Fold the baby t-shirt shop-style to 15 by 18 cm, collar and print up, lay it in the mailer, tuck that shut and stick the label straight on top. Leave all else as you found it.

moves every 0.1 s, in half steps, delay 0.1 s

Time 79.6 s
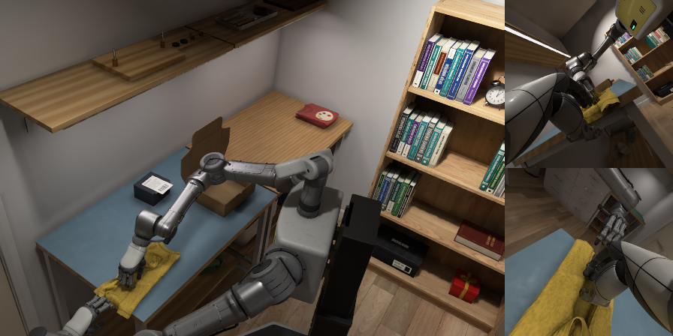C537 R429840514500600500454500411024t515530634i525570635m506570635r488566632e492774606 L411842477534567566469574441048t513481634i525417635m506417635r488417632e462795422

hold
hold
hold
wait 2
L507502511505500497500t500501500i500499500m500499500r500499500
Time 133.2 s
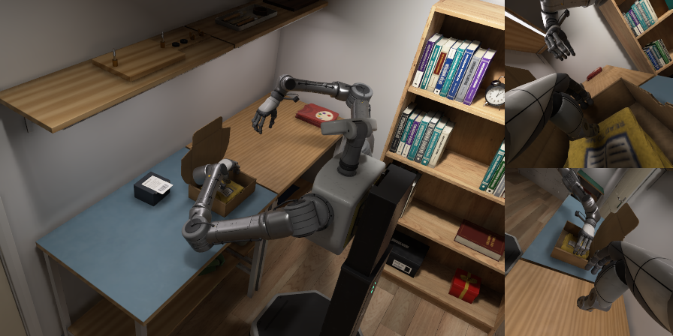C537 R544787708499600500425499434057t513514634i525588636m507588636r488588632e647736712 L511828663528585544453552429040t514477634i525420635m507421636r488420632e484798537

L510494509508500494500t499506500i500494500m500495500r500495500
L507488504502500499500m500495500r500495500
L504482501492500506500i500494500e485466514
L501472498485500510500i500498500
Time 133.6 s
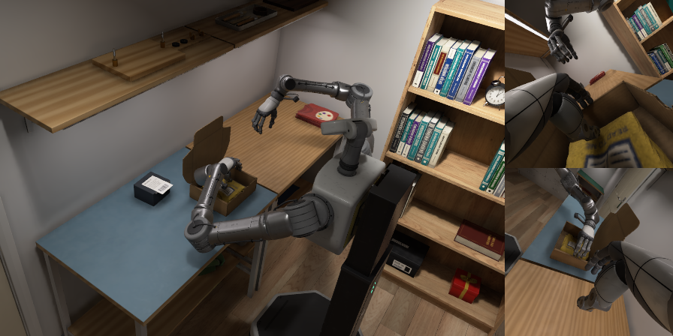C537 R544787708499600500425500434057t513514634i525588636m507588636r488588632e647736712 L513826666531583546454556431052t513483634i525415635m507415636r488415632e485798540

L499462496482500511500
L498460493484500512500i500501500
L498460493484500512500
L497460491481500513500
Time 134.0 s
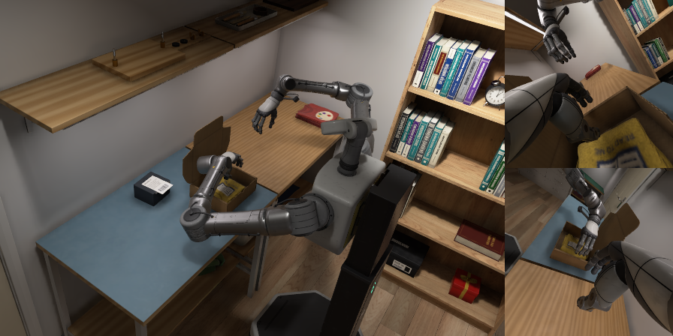C537 R544787708499600500425499434057t513514634i525588636m507588636r488588632e647736712 L512819665523591535450542425053t513484634i525414635m507415636r488414632e480786543

L497462489479500515500
L494466486479500515500
L492466483479500515500
L491466481479500515500
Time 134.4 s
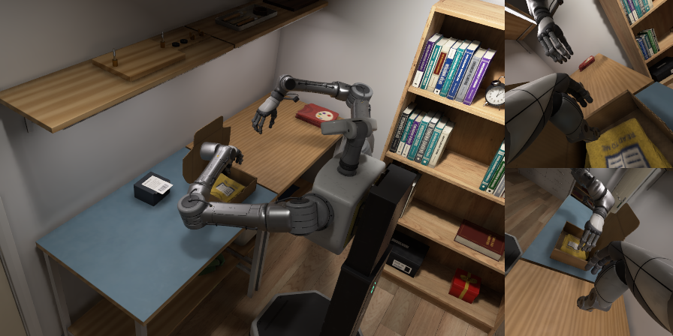C537 R544787708499600500425499434057t513514634i525588636m507588636r488588632e647736712 L510812663514597521446525419053t513484634i525414635m507415636r488414632e477773547

L490468476479500515500
L487468473479500515500
L486468471479500515500
L490476476485500510500
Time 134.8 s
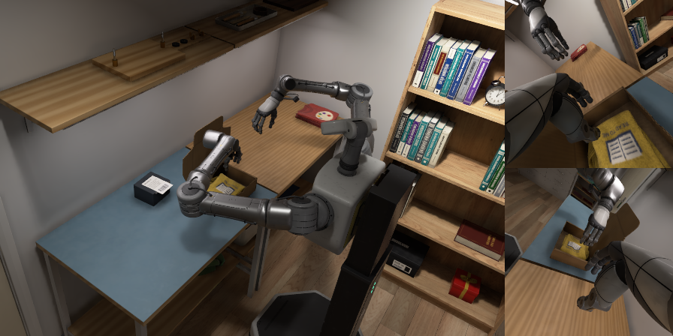C537 R544787708499600500425499434057t513514634i525588636m507588636r488588632e647736712 L508807658504600508445509417053t513484634i525414635m507415636r488414632e476765548

L495488488493500504500
hold
hold
L503498497500498500500
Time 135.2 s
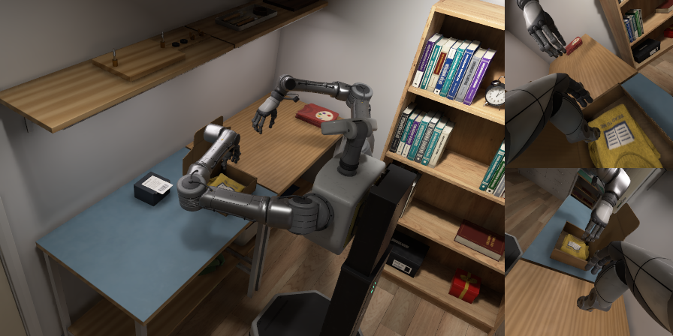C537 R544787708499600500425499434057t513514634i525588636m507588636r488588632e647736712 L506804655500600500445500417053t513484634i525414635m507415636r488414632e476760549

L502500492500486500500t500502500i500498500m500497500r500497500
L497500489500474500500i500499500m500498500r500498500
L496502486500468500500t499504500i500496500m500496500r500496500e494496479
L496502486500466500500t500501500i500499500m500499500r500499500
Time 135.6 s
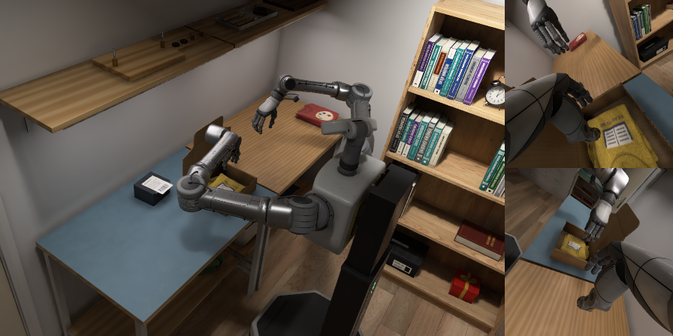C537 R544787708499600500425499434057t513514634i525588636m507588636r488588632e647736712 L506804654500600500456500410056t513485634i525413635m507413636r488412632e475759546

L496502486500466500500t499504500i500496500m500496500r501496500
L496504486500466500500t500501500i500499500m500499500r501499500
L495506488502466501500t499505500i500496500m500496500r500496500
L495506488502466501500t500502500i500499500m500499500r500499500
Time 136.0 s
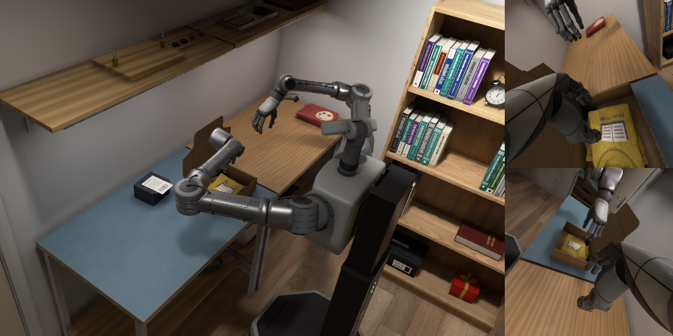C537 R544787708499600500425499434057t513514634i525588636m507588636r488588632e647736712 L505805652500600500477500403062t512488634i525410635m507410636r489409632e474760543

L495508488500466500500t499504500i500495500m500496500r500496500
L497508491500466500500t500502500i500498500m500498500r500498500
L496508493500466500500t499505500i500495500m500495500r500495500
L496508493500466500500t500502500i500498500m500498500r500498500
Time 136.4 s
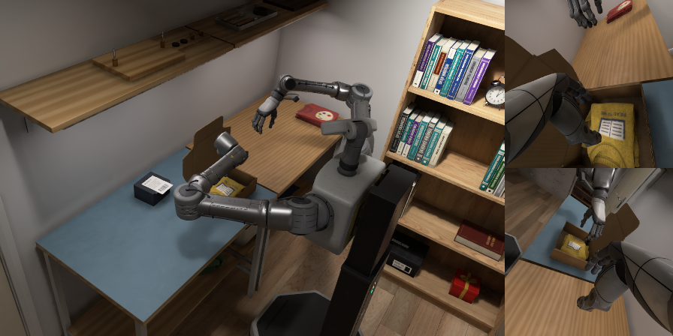C537 R544787708499600500425499434057t513514634i525588636m507588636r488588632e647736712 L504807650500600500502500400069t512492634i525406636m507406636r489406632e474764541

L496508493500466500500t499505500i500495500m500495500r500495500
L495508494499466502500t500503500i500497500m500497500r500497500
L495510494499468502500t499506500i500495500m500494500r500494500
L495512494500468500500t500503500i500497500m500497500r500497500
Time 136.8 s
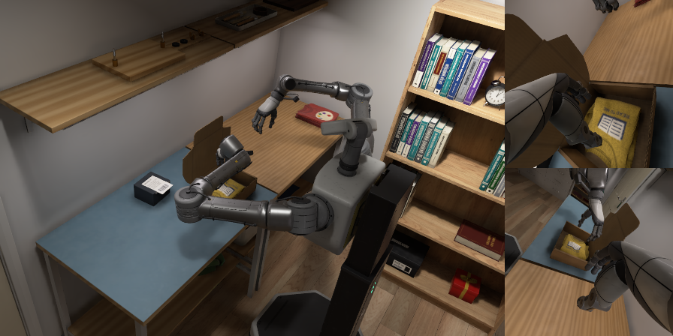C537 R544787708499600500425499434057t513514634i525588636m507588636r488588632e647736712 L502809650500600500528500404079t511496634i525402636m507402636r489401632e475768543

L493514496500468500500t499505500i500495500m500495500r500495500
L490514497500470500500e508512517
L488516497500470500500t499505500i500495500m500495500r500495500e508510517
L488518499499470502500
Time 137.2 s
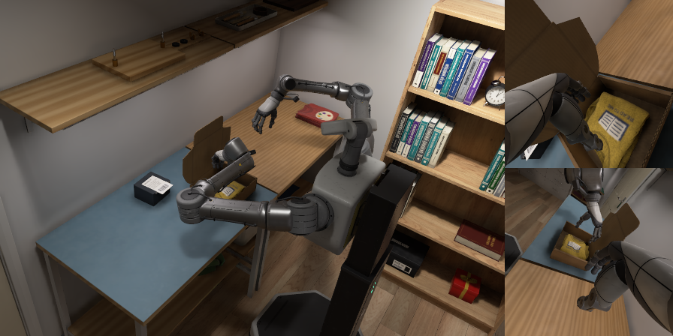C537 R544787708499600500425499434057t513514634i525588636m507588636r488588632e647736712 L501812649500600500549500413089t510502634i525396636m507396636r489396632e476771545

L488520499499468502500t499504500i500496500m500496500r500496500
L490520499500468500500i500497500m500496500r500497500
L490522499500470500500t500503500i500497500m500496500r500496500
L490520499500470500500
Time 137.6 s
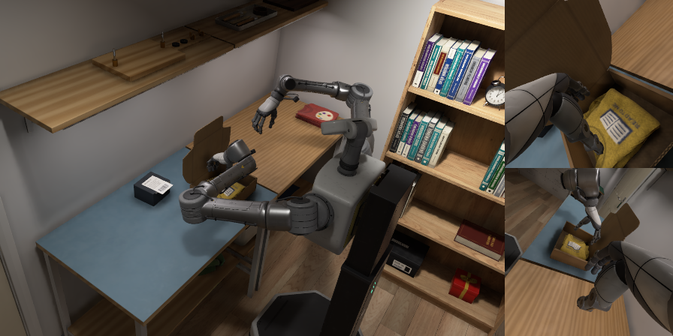C537 R544787708499600500425499434057t513514634i525588636m507588636r488588632e647736712 L498816649500600500568500427099t509506634i525391636m507392636r489391632e478775549

L494520498500470500500t500503499i500498499m500497499r500497499
L494520498499470502500
L496522499499482502500
L496522499t500501500
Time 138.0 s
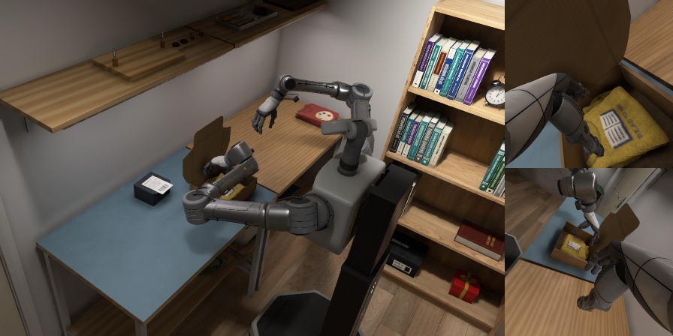C537 R544787708499600500425499434057t513514634i525588636m507588636r488588632e647736712 L496822650500600500584500445104t509510633i525392636m507387635r489387631e481780554

L498520499e502506501
L498518499e501502502
L498512499
hold
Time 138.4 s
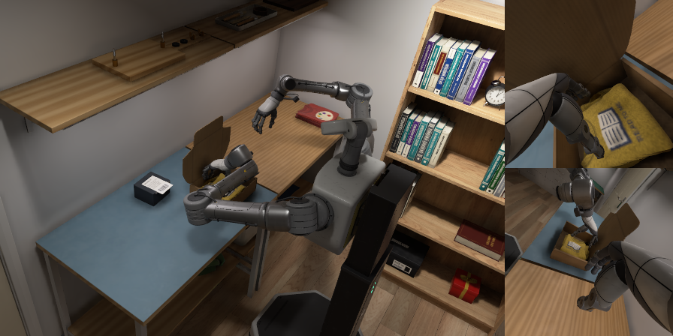C537 R544787708499600500425500434057t513514634i525588636m507588636r488588632e647736712 L495826650500600500584500446104t509510633i525392636m507387635r489387631e482781554

hold
hold
L503504503
L504510507502498501500
L506514508
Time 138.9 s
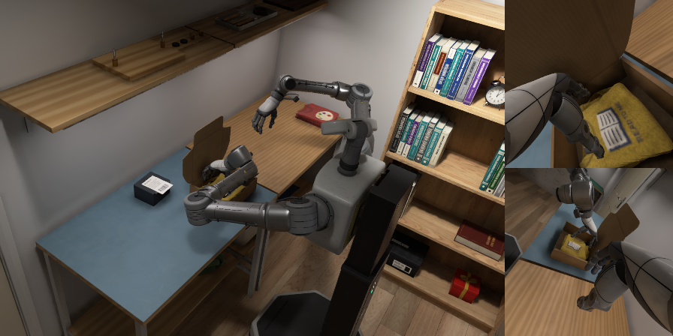C537 R544787708499600500425499434057t513514634i525588636m507588636r488588632e647736712 L495827651500600500584500446104t509510633i525392636m507387635r489387631e482782554

L506514508501500502500
L505512506
L503514503
L501514498
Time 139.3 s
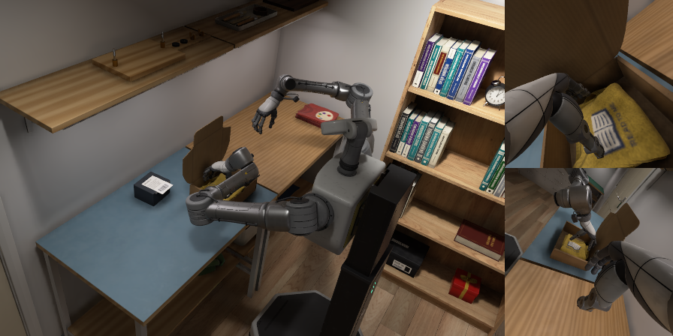C537 R544787708499600500425499434057t513514634i525588636m507588636r488588632e647736712 L496830653499600500584501446104t509510633i525392636m507387635r489387631e483784556

L501514498
L501514498
L501514498
L501514498501500498500
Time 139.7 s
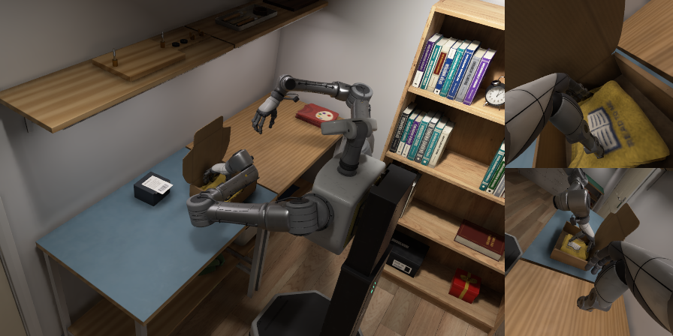C537 R544787708499600500425499434057t513514634i525588636m507588636r488588632e647736712 L496834653499600500584501446104t509510633i525392636m507387635r489387631e484786556

L501516498
L501516496
L501514496m499500501
L501508498
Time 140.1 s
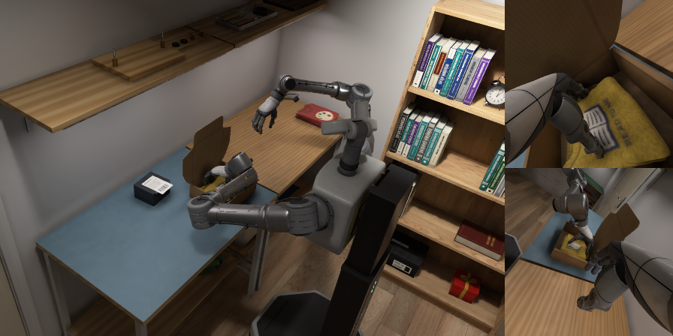C537 R544787708499600500425499434057t513514634i525588636m507588636r488588632e647736712 L496837653500600500584500446104t509510633i525392636m507387635r489387631e485788555

hold
hold
hold
L499500498500500500500
hold
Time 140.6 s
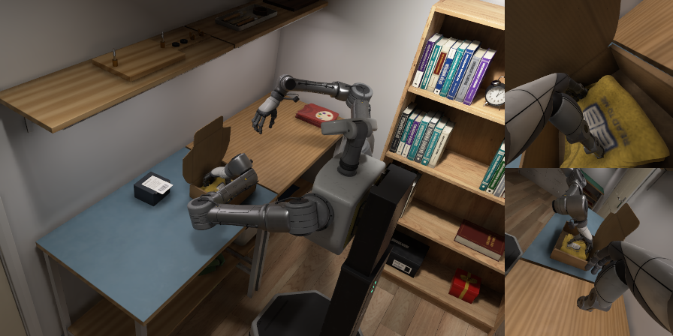C537 R544787708499600500425499434057t513514634i525588636m507588636r488588632e647736712 L496839653500600500584500446104t509510633i525392636m506387636r489387631e485789555

hold
L501498496t500499500
hold
hold
L503500497t500497501i500497499m500502500r500502500
